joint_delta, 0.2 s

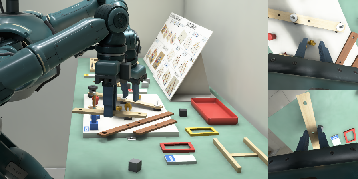R joints 107 91 -82 120 -77 113 -133, 307 -412 139, -1 -1 -100, 25 97 -1, 24. L joints 117 5 -112 101 106 -86 -44, 397 29 53, 13 33 -93, 75 -65 -13, 33. Torso joints 243. Base. Camera 260 -1401 442, 10 96 -25, 100 -10 2

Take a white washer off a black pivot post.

R500500500500501500500494 L504441479495487463526500 B500500500
